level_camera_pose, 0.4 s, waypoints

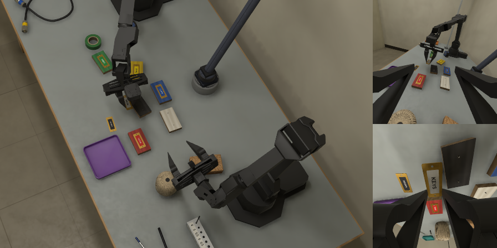R -35 1538 875, 15 93 -34, 92 -1 39, 23. L 132 1394 640, -51 16 84, 83 -17 54, 66. Camera 1603, 10 88 46, 99 -11 0
R491885469515593466592499539023 L533849410449516584583483554066

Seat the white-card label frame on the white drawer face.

R521886462515593466591500541021 L533848410
